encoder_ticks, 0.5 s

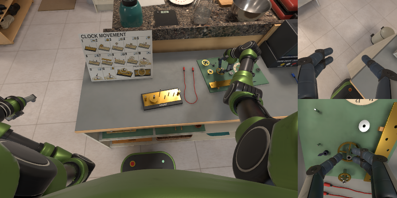R joints 33 44 43 35 -65 117, 672 -542 53, 0 -1 -100, -94 -34 0, 21, tips 0 -20 145, 12 19 147, -12 19 147. L joints 59 3 132 49 -106 91, 389 535 236, 39 38 -84, 70 -71 0, 67, tips 0 43 145, 12 -41 147, -12 -41 147. Torso joints 637. Base. Camera 96 -5 822, 44 -3 -90, -7 -100 0
2427,2546,2537,2443,1314,3384,21,0,-20,145,12,19,147,-12,19,147,2716,2084,3550,2608,840,3081,67,0,43,145,12,-41,147,-12,-41,147,637,0,0,2048

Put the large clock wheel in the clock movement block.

2427,2548,2528,2445,1321,3378,12,0,-15,145,12,14,147,-12,14,147,2716,2084,3550,2608,840,3081,66,0,42,145,12,-41,146,-12,-41,146,637,0,0,2048
